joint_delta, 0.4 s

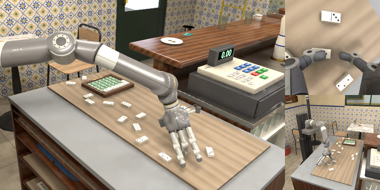R joints 14 77 -47 43 30 55 60, 787 -470 34, 27 -34 -90, -51 -84 17, 30, tips 0 -28 157, 30 124 157, 0 26 160, -30 125 157. Torso joints 827. Base. Camera 80 -1200 738, 49 75 -44, 85 -52 7

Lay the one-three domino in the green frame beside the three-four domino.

R493493484500424653477501t500499501i500500500m500500500r500500500 B500500500
